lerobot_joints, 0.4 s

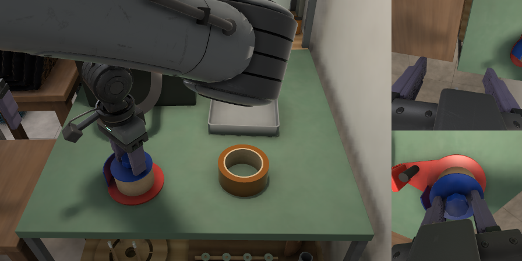R joints 41 48 -69 94 -73 -32 167, 398 -276 850, 0 0 -100, -67 -74 0, 46. L joints 10 -7 -38 101 1 -113 37, 392 -27 971, 0 0 -100, 0 -100 0, 94. Torso joints 551. Camera -97 -463 1397, 73 7 -68, 4 -100 -6
{"right_j1.pos": 40.8, "right_j2.pos": 48.2, "right_j3.pos": -69.0, "right_j4.pos": 94.4, "right_j5.pos": -72.7, "right_j6.pos": -31.9, "right_j7.pos": 167.4, "right_grip.pos": 49, "left_j1.pos": 9.6, "left_j2.pos": -7.0, "left_j3.pos": -37.6, "left_j4.pos": 100.9, "left_j5.pos": 0.9, "left_j6.pos": -112.8, "left_j7.pos": 37.3, "left_grip.pos": 100, "t1.pos": 550.6}

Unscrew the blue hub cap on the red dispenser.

{"right_j1.pos": 40.6, "right_j2.pos": 48.1, "right_j3.pos": -69.1, "right_j4.pos": 94.3, "right_j5.pos": -72.5, "right_j6.pos": -32.0, "right_j7.pos": 167.2, "right_grip.pos": 0, "left_j1.pos": 9.6, "left_j2.pos": -7.0, "left_j3.pos": -37.6, "left_j4.pos": 100.9, "left_j5.pos": 0.9, "left_j6.pos": -112.8, "left_j7.pos": 37.3, "left_grip.pos": 100, "t1.pos": 550.5}
